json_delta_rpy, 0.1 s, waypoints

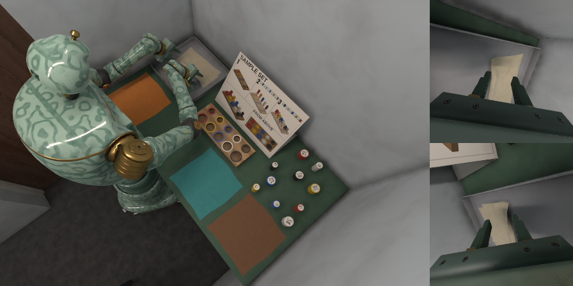R 552 16 71, 55 -8 -83, -82 11 -56, 45. L 573 207 74, 56 -6 -83, 82 -12 56, 45. Base. Camera 91 -579 1164, 24 24 -94, 70 -71 -1

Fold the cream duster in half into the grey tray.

{"right": {"position": {"x": -8.8, "y": -4.3, "z": 49.7}, "rotation": {"roll": 0.1, "pitch": 3.4, "yaw": -0.4}, "grip": 0.45}, "left": {"position": {"x": -9.2, "y": -4.4, "z": 49.8}, "rotation": {"roll": 0.3, "pitch": 3.5, "yaw": 0.2}, "grip": 0.44}, "base": {"forward": -0.1, "left": 0.3, "turn_left": 0.0}}
